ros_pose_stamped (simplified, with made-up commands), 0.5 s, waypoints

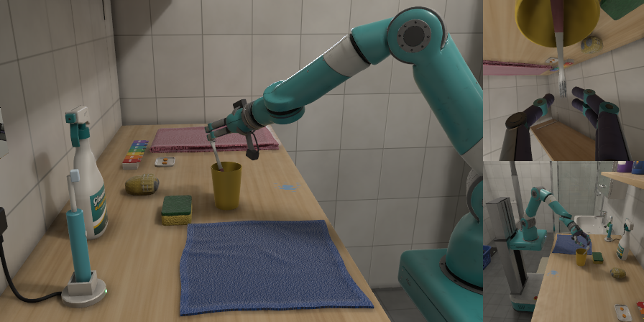R 521 -363 175, 56 -70 -45, 80 60 6, 24, tips 0 -20 122, 10 18 123, -10 18 123. Camera 550 626 443, -8 -94 -32, -100 9 0
pose: {position: {x: 0.5207, y: -0.3626, z: 0.1749}, orientation: {x: 0.394, y: 0.754, z: -0.211, w: 0.481}}
gripper: {position: 0.0240}
thumb: {thumb_x: 0.0000, thumb_y: -0.0201, thumb_z: 0.1221}
index: {index_x: 0.0097, index_y: 0.0183, index_z: 0.1232}
middle: {middle_x: -0.0097, middle_y: 0.0181, middle_z: 0.1231}

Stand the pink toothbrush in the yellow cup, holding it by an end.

pose: {position: {x: 0.5140, y: -0.3549, z: 0.1799}, orientation: {x: 0.394, y: 0.754, z: -0.211, w: 0.481}}
gripper: {position: 0.0295}
thumb: {thumb_x: 0.0000, thumb_y: -0.0228, thumb_z: 0.1220}
index: {index_x: 0.0097, index_y: 0.0215, index_z: 0.1231}
middle: {middle_x: -0.0097, middle_y: 0.0213, middle_z: 0.1230}
